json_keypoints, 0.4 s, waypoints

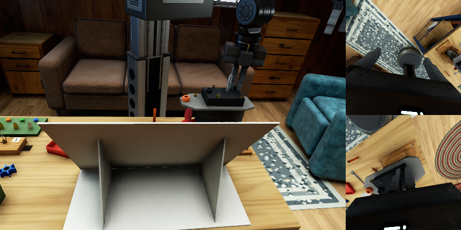R 532 -102 210, 0 0 -100, 70 71 0, 9. L 608 281 369, 0 0 -100, 0 -100 0, 110. Base. Camera 899 -651 484, -64 55 -54, 60 79 8
{"right": {"points": [532.5, -101.6, 330.4, 521.6, -112.0, 210.4, 542.3, -91.2, 210.4]}, "left": {"points": [607.6, 281.0, 488.7, 607.6, 215.9, 368.7, 607.6, 345.9, 368.7]}, "base": [0.0, 0.0, 0.000]}

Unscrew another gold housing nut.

{"right": {"points": [533.2, -102.6, 330.3, 520.9, -121.4, 210.3, 544.6, -84.0, 210.2]}, "left": {"points": [607.9, 280.8, 488.4, 607.8, 215.8, 368.4, 607.8, 345.8, 368.3]}, "base": [0.2, 0.0, 0.000]}
